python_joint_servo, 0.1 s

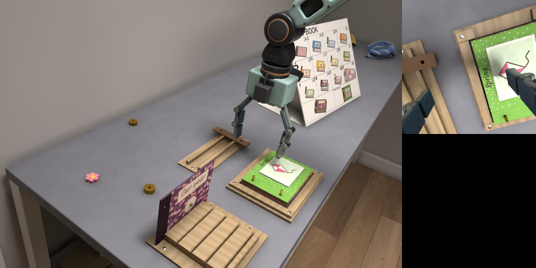R joints 24 32 17 109 -13 42 -88, 487 -84 71, -1 0 -100, -100 2 1, 110. Torso joints 326. Camera 223 599 519, 45 -72 -53, -80 -59 11
arm.servo_j([0.415, 0.552, 0.290, 1.895, -0.224, 0.733, -1.545])
arm.gripper.move(0.110)
torso.move(0.326)

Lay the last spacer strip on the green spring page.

arm.servo_j([0.422, 0.645, 0.282, 1.737, -0.231, 0.787, -1.569])
arm.gripper.move(0.120)
